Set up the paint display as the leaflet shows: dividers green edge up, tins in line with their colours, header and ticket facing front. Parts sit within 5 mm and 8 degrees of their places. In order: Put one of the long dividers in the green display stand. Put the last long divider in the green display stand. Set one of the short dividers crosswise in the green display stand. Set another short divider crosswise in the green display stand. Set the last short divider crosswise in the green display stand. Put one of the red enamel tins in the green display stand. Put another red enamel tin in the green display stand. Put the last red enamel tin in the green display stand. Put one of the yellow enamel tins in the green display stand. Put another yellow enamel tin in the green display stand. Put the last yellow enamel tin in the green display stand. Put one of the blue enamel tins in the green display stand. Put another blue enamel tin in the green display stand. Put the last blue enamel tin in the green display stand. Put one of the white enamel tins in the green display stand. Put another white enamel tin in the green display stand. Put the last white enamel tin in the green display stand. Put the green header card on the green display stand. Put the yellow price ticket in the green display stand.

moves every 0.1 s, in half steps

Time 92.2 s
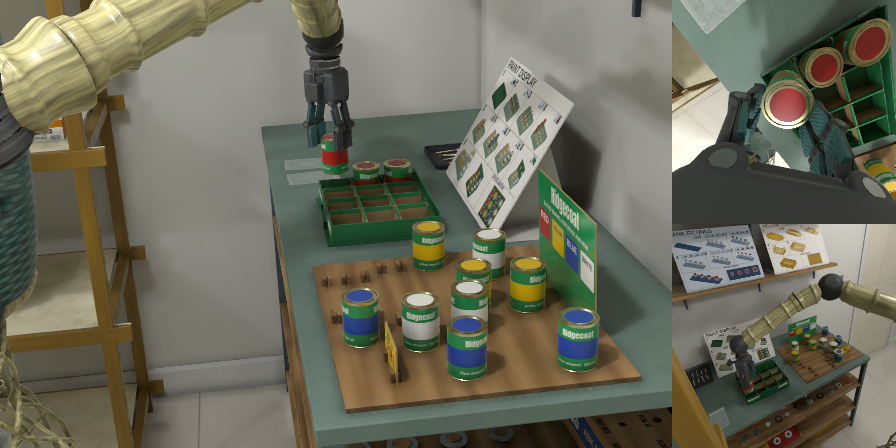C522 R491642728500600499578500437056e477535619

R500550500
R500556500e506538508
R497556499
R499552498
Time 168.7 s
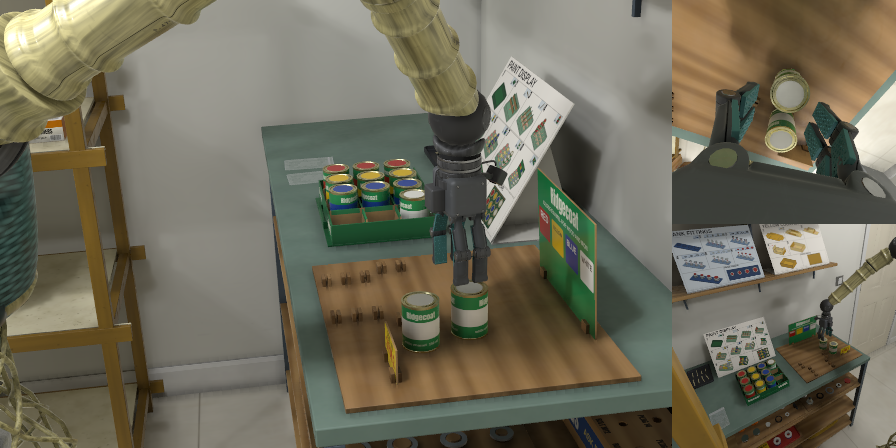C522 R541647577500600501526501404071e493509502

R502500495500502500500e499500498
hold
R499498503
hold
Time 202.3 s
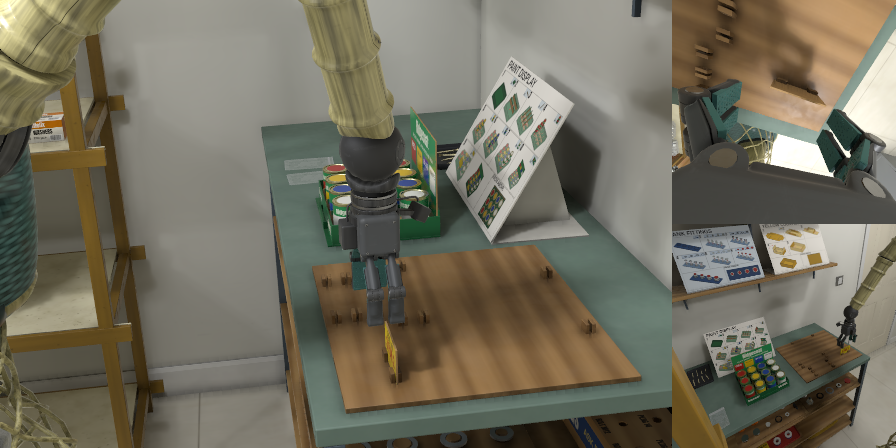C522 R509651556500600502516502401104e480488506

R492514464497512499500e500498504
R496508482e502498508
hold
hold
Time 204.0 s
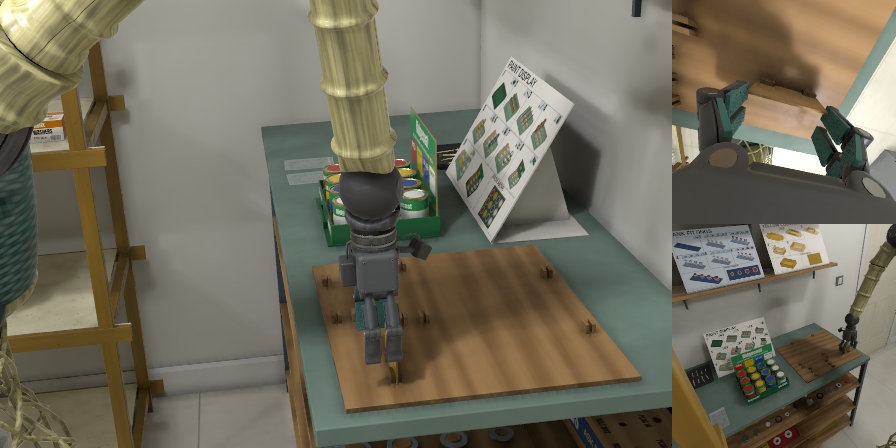C522 R509664552501600500511500401089e486493518

hold
hold
hold
hold
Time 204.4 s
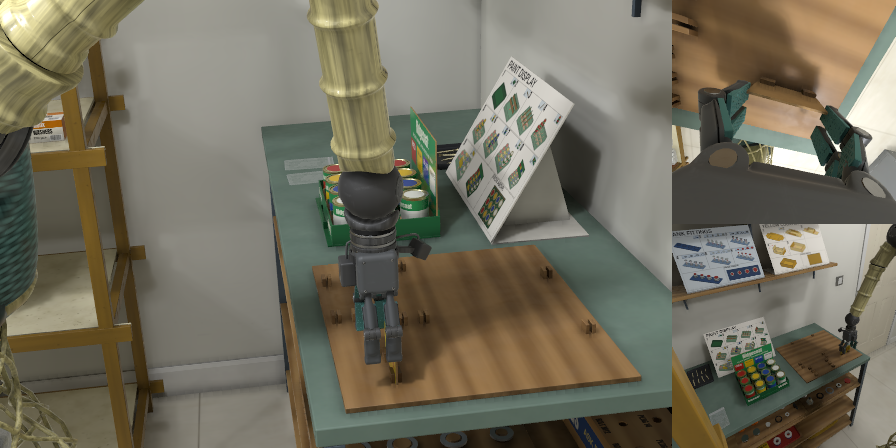C522 R509664552501600500511500401089e486493518

R500482500
R500464500
R498450501
R497442504
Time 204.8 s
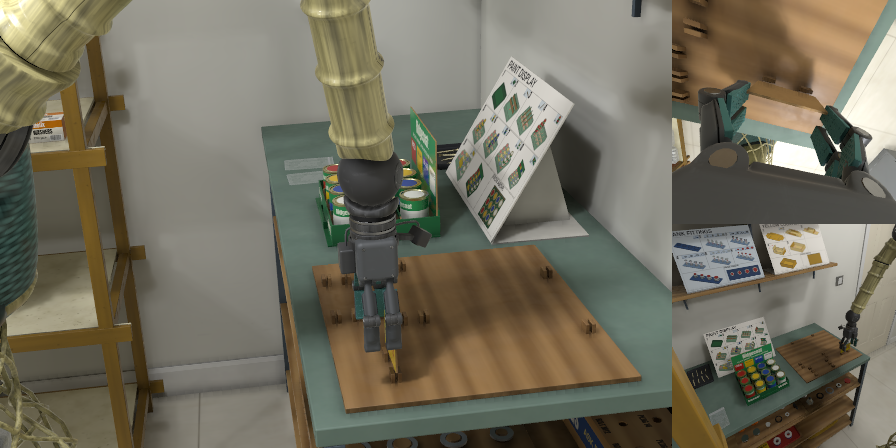C522 R509657552501600501511500401089e482489512

R498432519e459470455
R495430540e462470471
R489446570e481474516
R483464594e497482555
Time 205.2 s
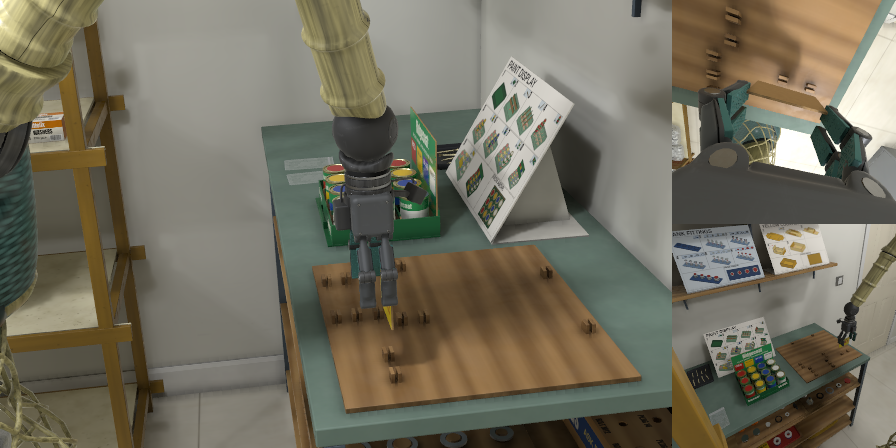C522 R508645557501600501511500401089e475482508

R482484608e510492577
R482496608e514498582
R482500606e515502584
R483500605e512504583
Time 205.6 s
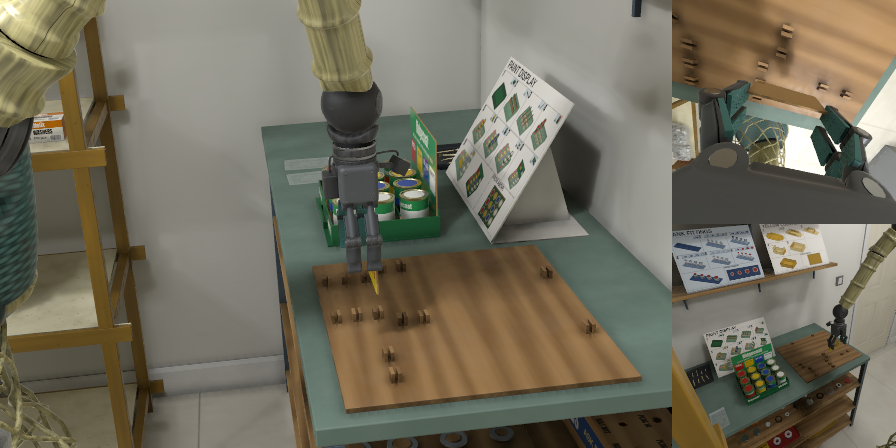C522 R503641583501600499511499401089e477480527

R482500608e510508582
R482500608e507510581
R482500608e504510580
R482500608e504512578
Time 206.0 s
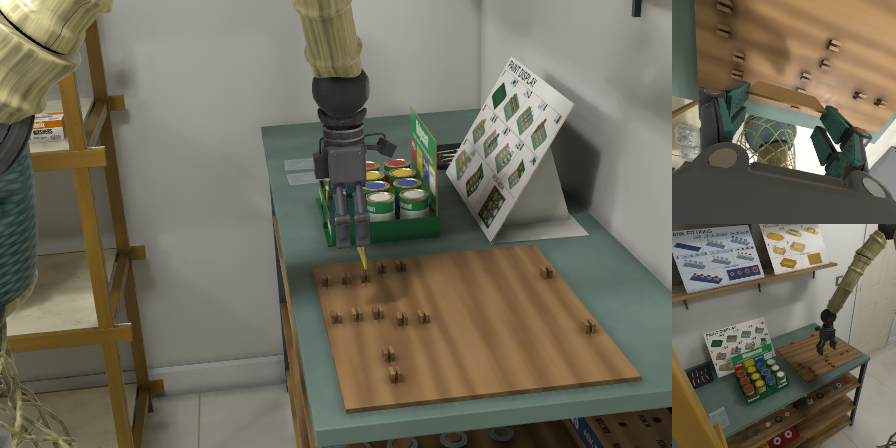C522 R499641605501600500511499401089e478482545

R482500608e501514577
R482500608e497516574
R482500608e497518574
R482500608e497520572
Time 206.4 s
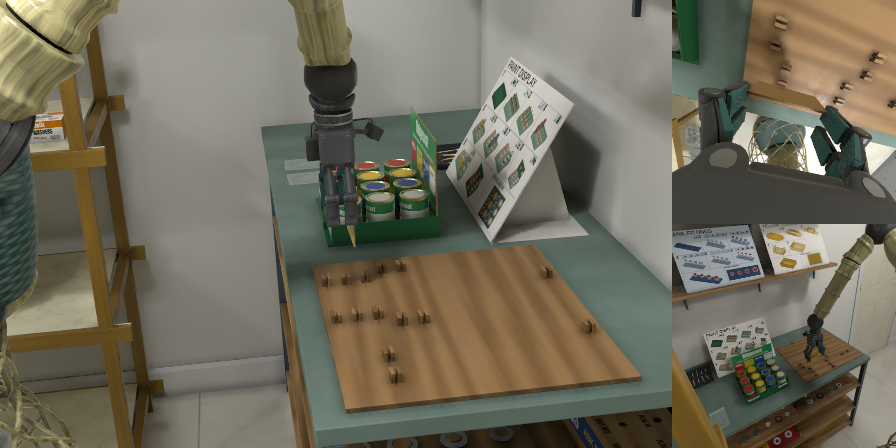C522 R496641626501600500511500401089e478485563

R483500605e496520571
R482500608e494524571
R482500608e493524570
R483500605e492526568
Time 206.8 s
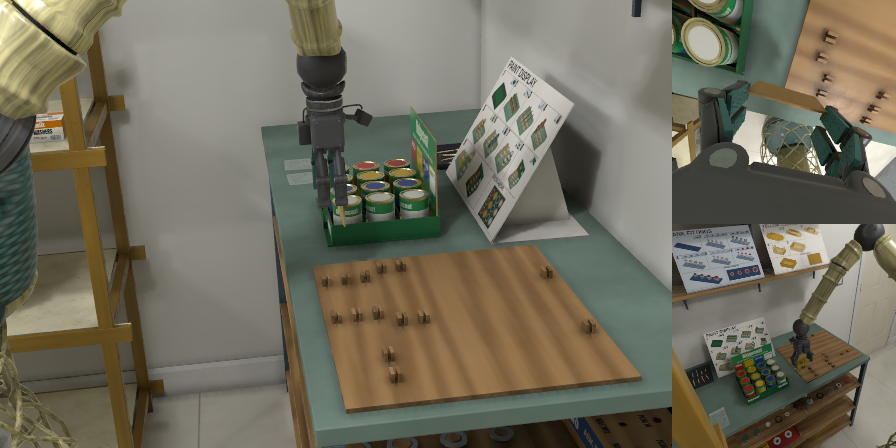C522 R492641649501600500511500401089e476490578

R483500605e490528567
R482500608e486530569
R482500606e486532569
R482498608e485534567
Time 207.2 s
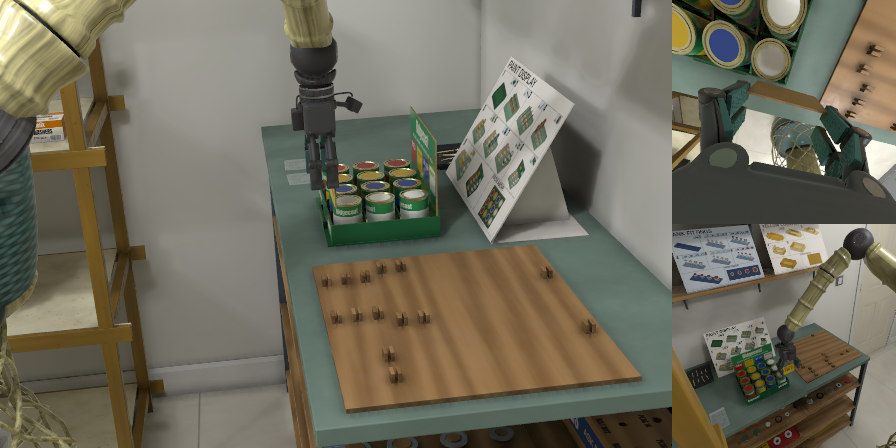C522 R488641672500600500511500401089e473497593

R482500603e484536565
R483502601e483538563
R485502589e484536556
R488504572e486532546
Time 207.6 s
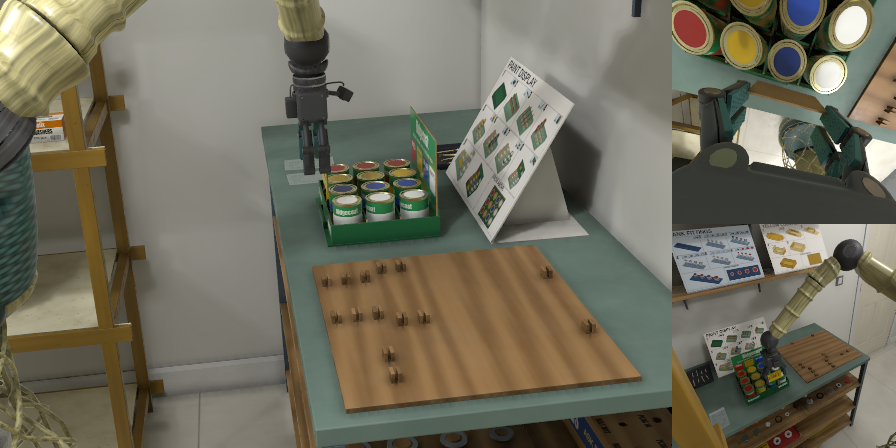C522 R483642696500600500511500401089e470505607

R491506555e490526536
R495506536
R498504519
hold
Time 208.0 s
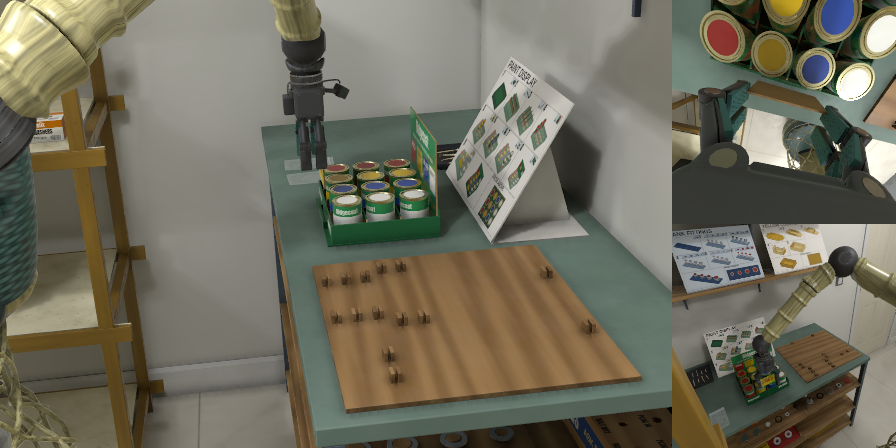C522 R482643704500600500511500401089e468509612

hold
hold
R494518496506502495500
R488534494510504489500
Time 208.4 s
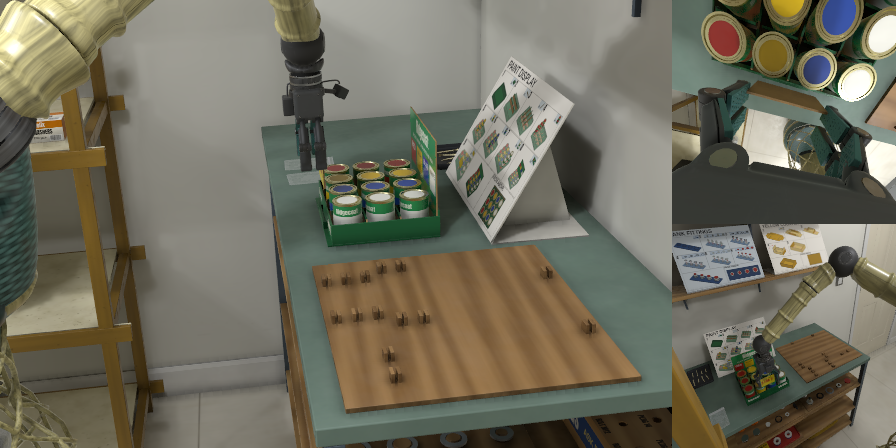C522 R481644704502600502510502401089e467508613

R488542494512502488500
R491540495513500490500
R496538497510500493500
R501530497505500497500
